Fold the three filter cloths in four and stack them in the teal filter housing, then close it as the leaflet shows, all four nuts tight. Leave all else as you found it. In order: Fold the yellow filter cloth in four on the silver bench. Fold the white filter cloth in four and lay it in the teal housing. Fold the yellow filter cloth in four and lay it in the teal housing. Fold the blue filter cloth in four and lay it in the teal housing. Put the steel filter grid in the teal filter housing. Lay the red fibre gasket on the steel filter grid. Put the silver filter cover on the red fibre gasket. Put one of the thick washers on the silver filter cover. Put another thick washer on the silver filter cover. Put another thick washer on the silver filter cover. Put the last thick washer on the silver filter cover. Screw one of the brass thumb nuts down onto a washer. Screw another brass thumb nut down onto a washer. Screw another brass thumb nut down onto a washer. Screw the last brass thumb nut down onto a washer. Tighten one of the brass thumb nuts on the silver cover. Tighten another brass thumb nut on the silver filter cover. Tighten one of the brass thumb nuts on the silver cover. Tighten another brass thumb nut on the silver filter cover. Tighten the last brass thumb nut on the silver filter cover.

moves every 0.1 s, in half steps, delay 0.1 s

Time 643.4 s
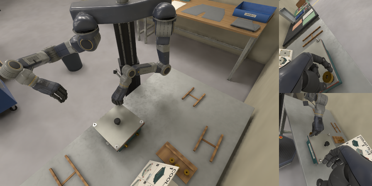C550 R382650375499600500600501494040t515519624i521574626m504574625r487575622l472576609e359627443 L455698397500600500566500575006t497466624i532437625m507455570r490458562l478459556e535675454

Lt516509500i484492500
Lt517506500i485495500
Lt510499499i491502499
Lt505492499i498509499
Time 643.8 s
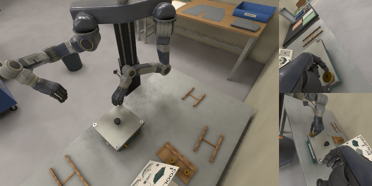C550 R382650375499600500600501494040t515519624i521574626m504574625r487575622l472576609e359627443 L455698397500600500566500575019t512476624i518428626m507455570r490458563l478459556e535675454

Lt501486498i501514498
Lt498488498i502513498
Lt497490497
Lt496490497i502512497
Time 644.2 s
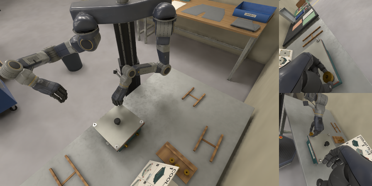C550 R382650375499600500600501494040t515519624i521574626m504574625r487575622l472576609e359627443 L455698397500600500566500575012t517471624i515433625m507455570r490458563l478459556e535675454

Lt496489497i504512496
Lt495488497i505513496
Lt495487498i506514497
Lt496486498i505514497
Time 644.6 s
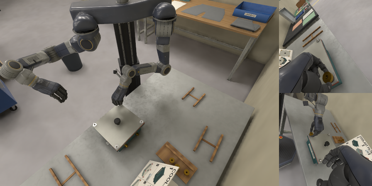C550 R382650375499600500600501494040t515519624i521574626m504574625r487575622l472576609e359627443 L454698397500600500566500575011t512470624i519433625m507455570r490458563l478459556e535675454

Lt497485498i503515496
Lt499486498i501515496
Lt495498500i503504500
Lt495502500i503501500
